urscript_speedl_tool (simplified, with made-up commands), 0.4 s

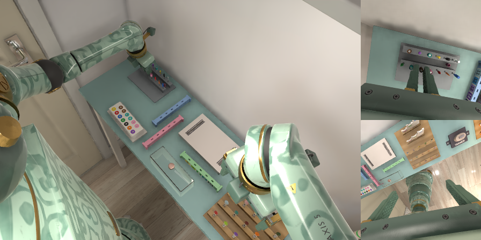R 127 565 156, 0 100 0, 48 0 -88, 110. L -120 875 730, 16 98 14, 68 -1 -74, 11. Base. Camera 932, 1 87 50, 100 -1 0

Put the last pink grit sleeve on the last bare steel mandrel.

right: speedl(in_tool([0.000, 0.000, 0.000, 0.00, 0.00, 0.00]), a=5)
right: rq_move(0)
left: speedl(in_tool([0.006, 0.011, -0.031, 0.05, -0.07, -0.54]), a=5)
left: rq_move(229)
set_base([0.000, 0.000, 0.000])
